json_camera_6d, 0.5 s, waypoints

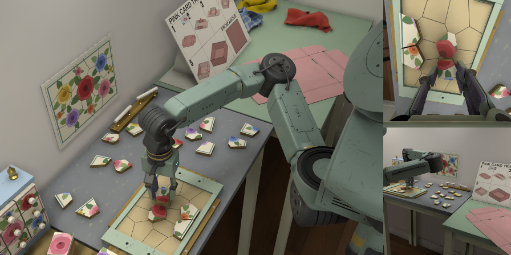R -77 172 1185, 1 74 67, -95 -19 22, 41. Base. Camera 976, -1 -74 -67
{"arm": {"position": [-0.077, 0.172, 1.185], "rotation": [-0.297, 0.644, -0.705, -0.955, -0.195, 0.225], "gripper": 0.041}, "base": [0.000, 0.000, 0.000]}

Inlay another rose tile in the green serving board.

{"arm": {"position": [-0.077, 0.182, 1.194], "rotation": [-0.297, 0.643, -0.706, -0.955, -0.195, 0.225], "gripper": 0.035}, "base": [0.000, 0.000, 0.000]}
